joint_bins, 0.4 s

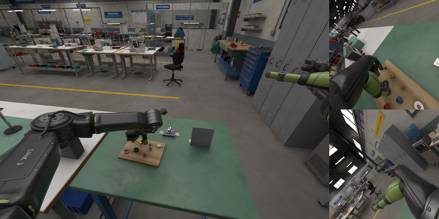R joints 80 54 -47 141 18 -91 149, 478 -187 448, 84 55 2, 54 -83 11, 96, tips 15 -12 123, 21 106 124, 4 106 125, -13 107 122, -28 104 102. L joints 86 36 -97 92 -125 104 -55, 537 263 43, 0 4 -100, -34 -94 -4, 21, tips 17 -22 106, 17 -72 107, 6 -44 74, -10 -40 66, -21 -39 60. Torso joints 447. Base. Camera 110 21 537, 81 21 -54, 25 -97 0

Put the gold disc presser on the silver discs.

128 128 128 128 128 128 128 255 128 128 128 128 128 128 128 128 128 128 128 128 128 128 128 128 132 124 133 120 115 114 42 128 126 128 128 130 128 128 128 128 128 128 127 128 128 127 128 128 128 128
